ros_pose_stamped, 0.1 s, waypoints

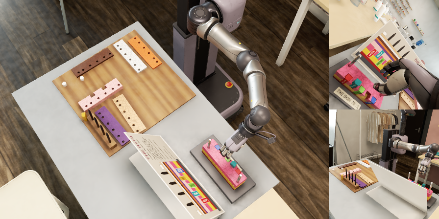R 593 -403 208, 1 -4 -100, -1 -100 4, 29, tips 12 19 105, 18 60 105, 3 61 105, -10 61 102. Base. Camera 865 -874 1576, -37 24 -90, 58 81 -2
pose: {position: {x: 0.5927, y: -0.4030, z: 0.2080}, orientation: {x: 1.000, y: -0.007, z: 0.006, w: 0.020}}
gripper: {position: 0.0293}
thumb: {thumb_x: 0.0122, thumb_y: 0.0186, thumb_z: 0.1045}
index: {index_x: 0.0178, index_y: 0.0603, index_z: 0.1050}
middle: {middle_x: 0.0029, middle_y: 0.0608, middle_z: 0.1053}
ring: {ring_x: -0.0102, ring_y: 0.0613, ring_z: 0.1017}
base: {forward: 0.0000, left: 0.0000, turn_left: 0.000}

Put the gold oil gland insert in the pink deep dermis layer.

pose: {position: {x: 0.4638, y: -0.4432, z: 0.2131}, orientation: {x: 0.998, y: -0.055, z: 0.006, w: 0.014}}
gripper: {position: 0.0291}
thumb: {thumb_x: 0.0123, thumb_y: 0.0191, thumb_z: 0.1045}
index: {index_x: 0.0177, index_y: 0.0603, index_z: 0.1059}
middle: {middle_x: 0.0029, middle_y: 0.0610, middle_z: 0.1052}
ring: {ring_x: -0.0102, ring_y: 0.0615, ring_z: 0.1017}
base: {forward: -0.0001, left: 0.0003, turn_left: 0.000}
